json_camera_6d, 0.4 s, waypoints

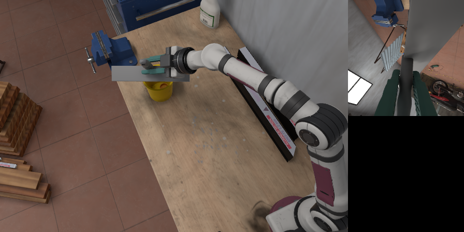R -84 -149 824, -75 -3 67, -1 100 4, 22. Camera 1907, -5 -44 -89
{"arm": {"position": [-0.084, -0.149, 0.824], "rotation": [0.667, -0.023, 0.745, -0.008, 0.999, 0.038], "gripper": 0.022}}

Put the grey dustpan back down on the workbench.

{"arm": {"position": [-0.087, -0.217, 0.837], "rotation": [0.669, 0.237, 0.705, -0.109, 0.969, -0.223], "gripper": 0.000}}
